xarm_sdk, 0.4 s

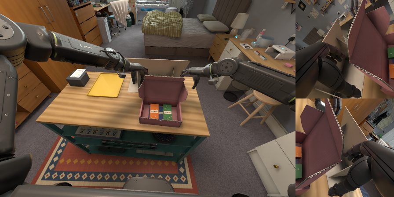R 579 -191 1023, 15 16 -98, 65 73 22, 73, tips 13 -4 104, 18 82 106, 3 82 105, -10 82 102, -23 82 89. L 598 67 1024, 13 -19 -97, -55 81 -23, 73, tips 12 4 105, 18 -82 105, 3 -82 106, -10 -82 102, -23 -81 89. Base. Camera 117 3 1404, 66 3 -75, 5 -100 0
right.set_servo_cartesian([579.4, -190.8, 1023.4, 167.3, 0.0, 138.4])
right.set_gripper_position(768)
right.move_thumb(12.7, -3.6, 104.5)
right.move_index(17.8, 82.0, 105.8)
right.move_middle(3.4, 81.6, 105.5)
right.move_ring(-10.2, 82.1, 102.2)
right.move_little(-23.1, 82.5, 88.7)
left.set_servo_cartesian([597.9, 67.1, 1023.9, -166.9, 0.0, -145.8])
left.set_gripper_position(772)
left.move_thumb(12.4, 3.7, 104.6)
left.move_index(17.7, -81.7, 105.1)
left.move_middle(3.5, -82.5, 105.7)
left.move_ring(-10.5, -82.1, 102.3)
left.move_little(-23.0, -81.2, 89.3)
base.move(0.0, 0.0, 0.0)

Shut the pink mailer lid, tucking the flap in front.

right.set_servo_cartesian([573.0, -180.4, 1017.5, 167.4, 0.0, 138.4])
right.set_gripper_position(769)
right.move_thumb(12.8, -3.6, 104.5)
right.move_index(17.8, 82.1, 105.8)
right.move_middle(3.4, 81.7, 105.4)
right.move_ring(-10.1, 82.3, 102.2)
right.move_little(-23.3, 83.0, 88.4)
left.set_servo_cartesian([590.0, 56.4, 1018.3, -166.9, 0.0, -145.8])
left.move_index(17.6, -82.0, 105.9)
left.move_middle(3.5, -82.6, 105.7)
left.move_ring(-10.5, -82.2, 102.3)
left.move_little(-23.4, -83.1, 89.1)
